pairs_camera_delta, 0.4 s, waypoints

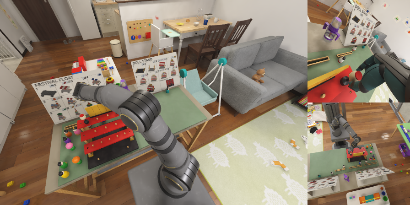R -224 20 668, 0 67 74, 68 -54 49, 17, tips 12 18 105, 13 58 105, 5 37 54. Base. Camera 728, 0 -67 -74

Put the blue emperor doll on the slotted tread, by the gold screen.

position x=+1 y=-34 z=-38 rotation rx=+0.0 ry=+0.0 rz=+0.1 grip=+5 thumb thumb_x=+0 thumb_y=-4 thumb_z=+0 index index_x=+0 index_y=+5 index_z=+0 middle middle_x=+0 middle_y=+0 middle_z=+5 | base forward=+0 left=+0 turn_left=+0.0
